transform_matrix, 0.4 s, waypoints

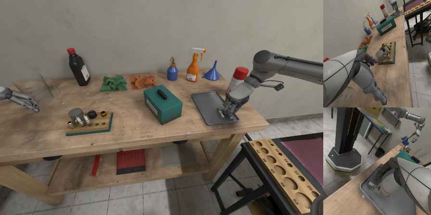R 540 -413 200, 0 0 -100, -29 96 0, 15, tips 16 35 134, 25 66 135, 7 67 136, -11 44 71. L 539 474 303, 0 0 -100, -58 82 0, 104, tips 9 10 133, 25 -112 135, 6 -113 135, -11 -113 131. Base. Head -8 42. Camera 137 -11 647, 73 -10 -67, -14 -99 0
right matrix: -0.957 -0.290 0.002 0.540 -0.290 0.957 0.004 -0.413 -0.003 0.003 -1.000 0.200; gripper: 0.015; thumb: 0.016 0.035 0.134; index: 0.025 0.066 0.135; middle: 0.007 0.067 0.136; ring: -0.011 0.044 0.071
left matrix: -0.817 -0.576 0.005 0.539 -0.576 0.817 -0.002 0.474 -0.003 -0.005 -1.000 0.303; gripper: 0.104; thumb: 0.009 0.010 0.133; index: 0.025 -0.112 0.135; middle: 0.006 -0.113 0.135; ring: -0.011 -0.113 0.131
base: 0.000 0.000 0.000
head: -0.138 0.734

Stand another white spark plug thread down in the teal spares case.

right matrix: -0.957 -0.290 0.002 0.540 -0.290 0.957 0.004 -0.411 -0.003 0.003 -1.000 0.180; index: 0.025 0.066 0.136; middle: 0.006 0.067 0.136
left matrix: -0.817 -0.576 0.005 0.539 -0.576 0.817 -0.002 0.473 -0.003 -0.005 -1.000 0.303
